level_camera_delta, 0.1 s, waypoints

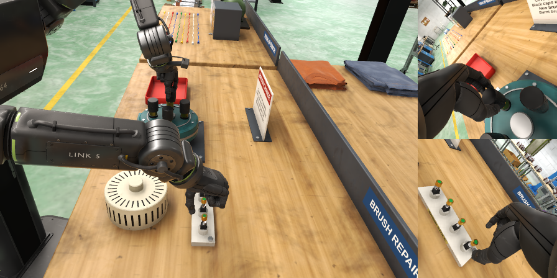R 27 461 440, 0 100 0, 91 0 42, 30, tips 13 10 105, 12 69 105, 5 37 62, -9 33 56, -18 33 50. L -88 410 842, 0 100 0, -17 0 -99, 22, tips 14 -21 104, 20 -57 105, 5 -55 105, -9 -36 47, -18 -35 43. Base. Camera 1435, 4 56 83, 100 -7 0

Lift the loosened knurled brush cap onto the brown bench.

R500500500500501500501t499499500i500501500m500500500r500500500l500500500 L501460507500529500486t502475491i498514496m500510496r500500500l501501500 B500500500
